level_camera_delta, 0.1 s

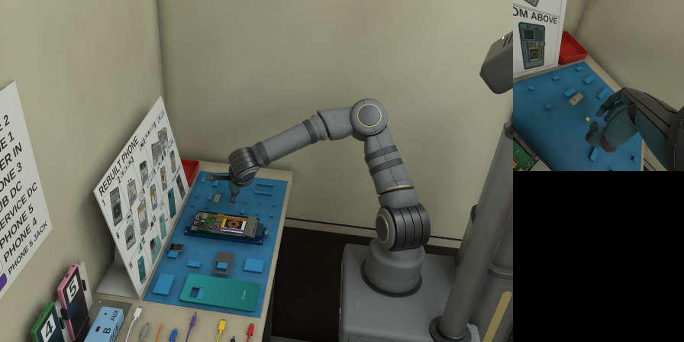R -41 901 1165, -12 99 -2, 6 3 100, 5, tips 15 27 91, 15 52 92, 5 37 62. Base. Camera 928, 2 57 82, 100 -3 0

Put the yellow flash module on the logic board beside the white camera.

R504508508501511499501t500500500i500500500m500500500 B500500500
